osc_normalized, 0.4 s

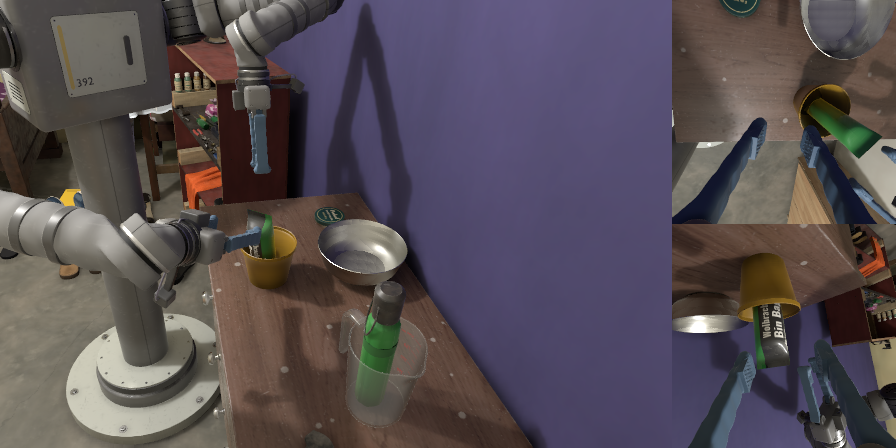R 583 -42 183, -34 83 -44, -92 -39 -1, 72. L 460 132 215, 22 -10 -97, 81 -53 24, 42. Camera 1138 -456 673, -51 66 -56, 75 66 9

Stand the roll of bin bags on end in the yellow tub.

[-0.277, -0.208, 0.211, 0.000, 0.000, 0.000, -0.16, 0.000, 0.000, 0.000, 0.000, 0.000, 0.000, 0.32]
